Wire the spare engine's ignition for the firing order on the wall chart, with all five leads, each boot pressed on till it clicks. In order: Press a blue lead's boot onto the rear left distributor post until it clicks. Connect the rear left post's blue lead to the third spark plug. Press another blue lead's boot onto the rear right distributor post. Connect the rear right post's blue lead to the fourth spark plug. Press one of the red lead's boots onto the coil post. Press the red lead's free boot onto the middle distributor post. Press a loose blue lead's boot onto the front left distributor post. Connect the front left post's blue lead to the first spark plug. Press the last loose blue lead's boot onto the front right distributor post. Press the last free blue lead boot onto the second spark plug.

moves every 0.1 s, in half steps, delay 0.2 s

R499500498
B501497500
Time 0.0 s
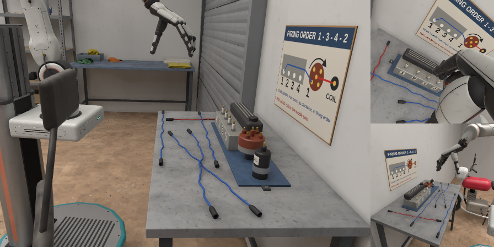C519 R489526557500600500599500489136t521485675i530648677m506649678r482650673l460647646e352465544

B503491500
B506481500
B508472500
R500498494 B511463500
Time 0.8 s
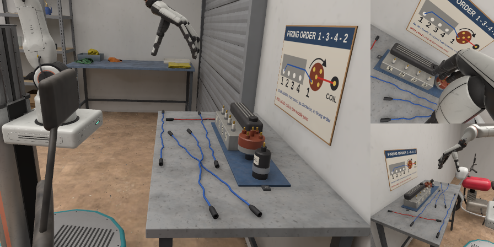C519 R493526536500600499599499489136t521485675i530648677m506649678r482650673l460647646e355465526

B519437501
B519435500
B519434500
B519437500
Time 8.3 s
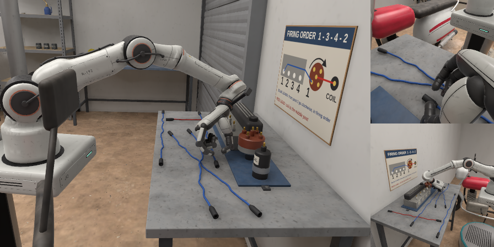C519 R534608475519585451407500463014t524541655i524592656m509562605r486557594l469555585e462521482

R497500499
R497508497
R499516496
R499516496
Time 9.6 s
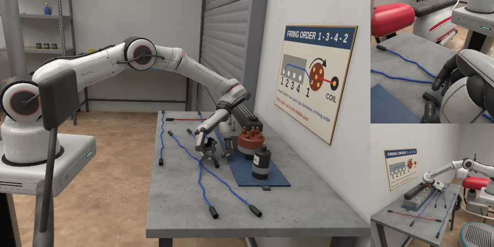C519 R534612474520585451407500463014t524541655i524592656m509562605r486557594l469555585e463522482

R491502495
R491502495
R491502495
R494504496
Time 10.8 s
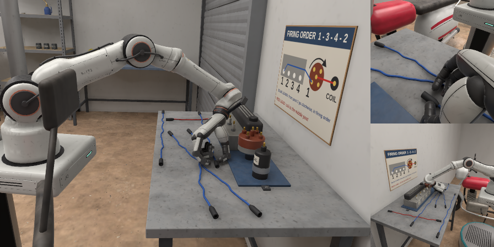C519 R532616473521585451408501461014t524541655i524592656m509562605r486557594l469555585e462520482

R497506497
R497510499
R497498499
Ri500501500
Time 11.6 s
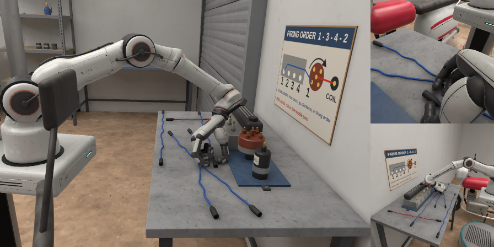C519 R531617473521585452408500461014t524541655i525592656m509562605r486557594l469555585e462519482

hold
Rt500505500i500496501
hold
Ri500495500
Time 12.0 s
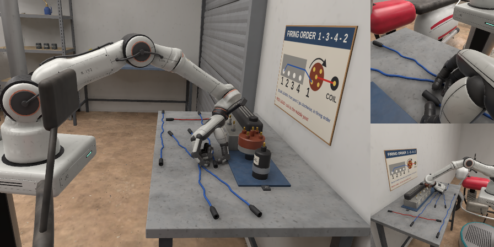C519 R531617473521585452408500461014t524541655i525592656m509562605r486557594l469555585e462519482

Rt500502500i501494500
Rt500502500i501494500
Rt500502500i501494500
R499500498t500499500i500498499
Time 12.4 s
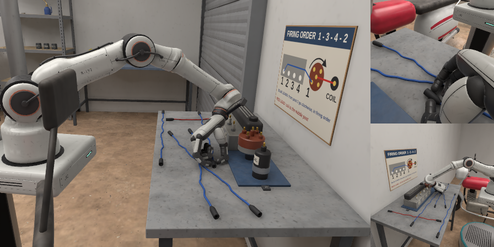C519 R531617473521585452408500461006t524546655i525586658m509562605r486557594l469555585e462519482

R499502498t501507497i501491496m500500498r500500498l501501498
Rt502515493i503484491m500500495r500500496l501501496
R499502498t503520490i504481489r500500496
Ri503482490m500500495r500500496l501501496
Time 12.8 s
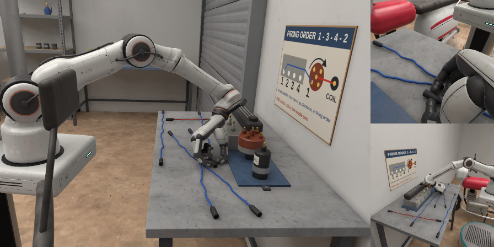C519 R531617473521585452408500461001t525549654i526581656m509561604r486557593l470556583e462520482

R499502496i501482490m500500496r500500496l501501496
Rt503518491m500500496r500501496
R497504499t504519491i493485491m500500496r500501496l500501497
R497504499i496483490m500500496r500501496l500501497
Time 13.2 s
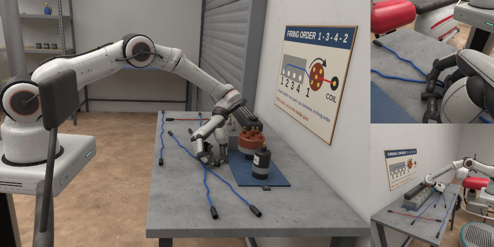C519 R531617473521585452408500461000t523551654i535578656m509562597r486557587l470557578e462520482

Rm500500496r500501496l500501497
Rt505519491i496482490m500501496r500501496l500501497
hold
R498506501i504480489m500502498r499502498l500501498
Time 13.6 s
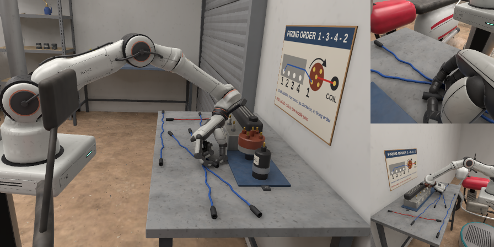C519 R531617472521585452408500461000t522551654i527580656m509562592r486558582l469558574e462519482

hold
hold
hold
R495490498
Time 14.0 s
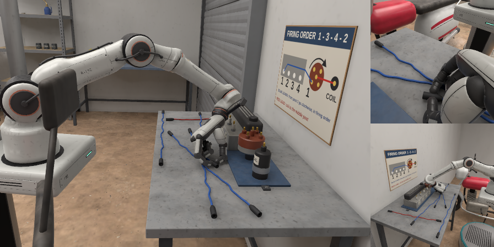C519 R531617473521585452408500461000t523551654i527580657m509564589r485560580l469560572e462519482

R490470496501502497500
R478446489507508495500
R462430481514514492500
R448428473521518487500
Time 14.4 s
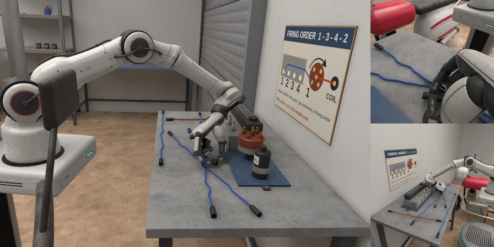C519 R529613472521585452407502462000t523551654i527579657m509564589r485560580l469560572e461516482

R440432468525522486500
R434436464527526487500
R433440462529526486500
R431442461531528486500
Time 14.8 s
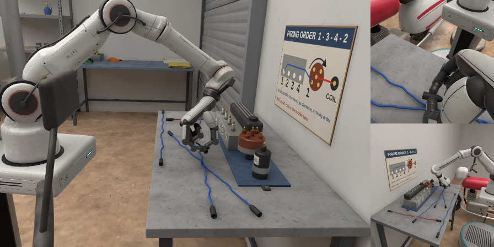C519 R518599467525589463404517477000t523551654i527579657m509564589r485560580l469560572e449494472

R432444460533530485500
R436446459535532484500
R446444461536532481500
R458444465538534481500
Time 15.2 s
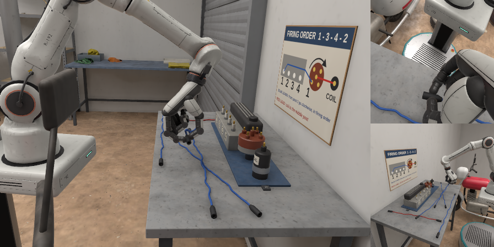C519 R504588460531592478406533502000t523551654i527579657m509564589r485560580l469560572e428475458

R480446476539536480500
R504452490539534480500
R532460504538532481500
R551468514537534479500
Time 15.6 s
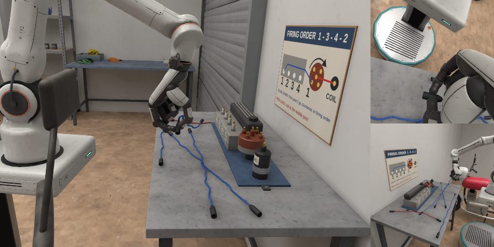C519 R498576455543590495417542536000t523551654i527579657m509564589r485560580l469560572e406466448

R564476524537532479500
R570482530536532477500
R579488535536532477500
R581492541536530477500
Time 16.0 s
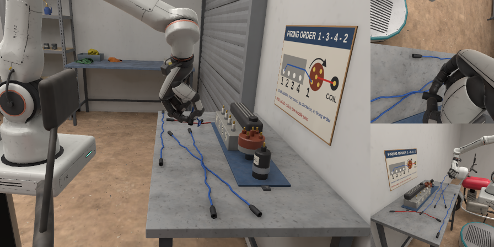C519 R511570460557582506436539567000t523551654i527579657m509564589r485560580l469560572e401465446

R584496544536530477500
R583500546535530475500
R586502548535530475500
R587506549533528476500
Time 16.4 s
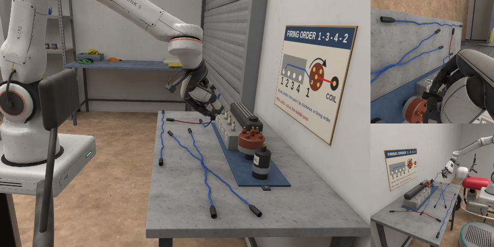C519 R530568470571570510461527588000t523551654i527579657m509564589r485560580l469560572e407466445

R591510554532528477500
R591512556532526477500
R589516555530524479500
R583520551527522481500
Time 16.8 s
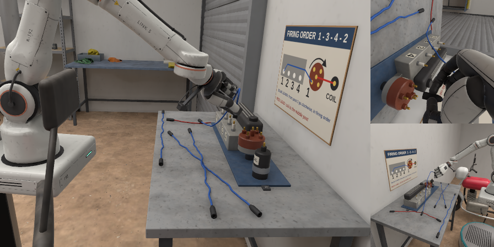C519 R551569481582556508485508599000t523551654i527579657m509564589r485560580l469560572e417469446

R571520543521518483500
R554520532516512485500t504520490r500501499
R537516522
R524512512
